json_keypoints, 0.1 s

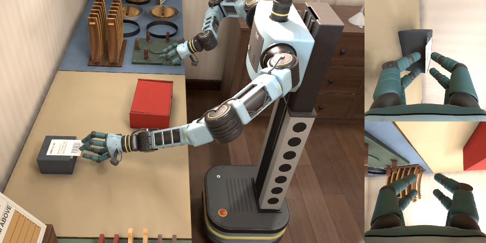R 455 -219 954, 81 -23 -54, 28 96 0, 33, tips 18 -25 131, 19 25 131, -19 25 131, -19 -25 131. L 720 315 897, 98 0 -19, 19 0 98, 18, tips 19 18 130, 19 -16 130, -19 -17 130, -19 17 130. Base. Camera 444 1194 1803, -5 -75 -66, -100 1 5
{"right": {"points": [357.7, -191.1, 1018.7, 447.2, -244.7, 953.7, 461.9, -193.3, 953.5], "thumb": [18.3, -24.7, 131.0], "index": [18.6, 24.9, 131.0], "middle": [-18.6, 24.7, 131.2], "ring": [-18.6, -24.8, 130.8]}, "left": {"points": [602.2, 314.5, 919.0, 723.7, 314.6, 915.1, 716.6, 314.6, 877.9], "thumb": [18.6, 17.6, 130.4], "index": [18.6, -16.5, 130.1], "middle": [-18.6, -17.4, 130.2], "ring": [-18.6, 16.8, 130.3]}, "base": [0.0, 0.0, 0.000]}

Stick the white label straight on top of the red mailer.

{"right": {"points": [357.0, -191.3, 1018.9, 446.7, -244.6, 953.9, 461.3, -193.6, 953.9], "index": [18.6, 24.3, 130.5], "middle": [-18.6, 25.1, 131.2], "ring": [-18.6, -24.9, 130.7]}, "left": {"points": [620.6, 314.0, 915.7, 742.5, 314.6, 915.2, 735.0, 314.6, 873.8], "thumb": [18.6, 19.6, 131.4], "index": [18.6, -18.8, 131.2], "middle": [-18.6, -19.0, 131.3], "ring": [-18.6, 19.1, 131.5]}, "base": [0.0, -0.1, 0.000]}
